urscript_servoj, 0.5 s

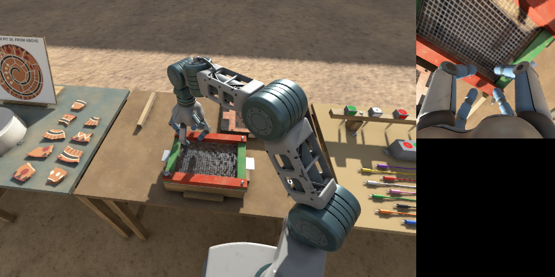R joints 19 -71 37 70 0 73 -31, 505 320 110, 0 0 -100, 13 99 0, 57, tips 0 -39 157, 39 0 157, 0 37 157, -39 0 157. Torso joints 521. Base. Head 9 50. Camera 16 174 689, 64 10 -77, 16 -99 0
servoj([0.3268, -1.2439, 0.6475, 1.2175, 0.0079, 1.2722, -0.5351])
rq_move(164)
set_thumb([0.000, -0.039, 0.157])
set_index([0.039, 0.000, 0.157])
set_middle([0.000, 0.037, 0.157])
set_ring([-0.039, 0.000, 0.157])
set_torso([0.521])
set_base([0.000, 0.000, 0.0000])
set_head([0.1562, 0.8722])

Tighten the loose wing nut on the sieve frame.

servoj([0.1729, -1.0744, 0.7485, 1.0512, -0.0074, 1.3421, -0.6069])
rq_move(160)
set_middle([0.000, 0.040, 0.157])
set_base([0.000, 0.000, 0.0011])
